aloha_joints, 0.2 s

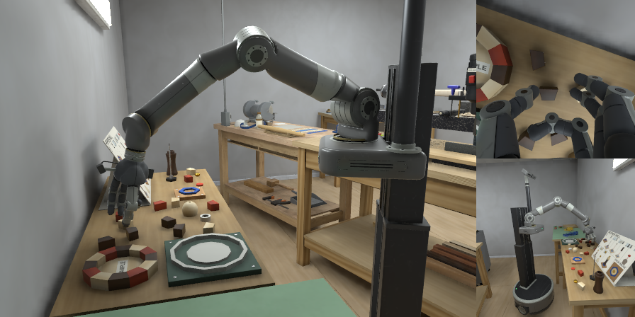R joints -38 58 -28 75 26 47 35, 744 267 959, 23 11 -97, 64 -76 6, 58, tips 0 -43 175, 30 42 178, 0 38 178, -30 -25 119. Torso joints 876. Base. Camera 156 1220 1366, 22 -95 -22, -97 -22 -2
[-0.656, 1.020, -0.484, 1.317, 0.457, 0.813, 0.603, 0.38, 0.000, -0.043, 0.175, 0.030, 0.042, 0.178, 0.000, 0.038, 0.178, -0.030, -0.025, 0.119, 0.876, 0.000, 0.000, 0.000]

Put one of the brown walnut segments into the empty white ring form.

[-0.655, 1.021, -0.484, 1.315, 0.456, 0.813, 0.602, 0.41, 0.000, -0.045, 0.175, 0.030, 0.076, 0.180, 0.000, 0.043, 0.178, -0.030, -0.013, 0.147, 0.876, 0.000, 0.000, 0.000]
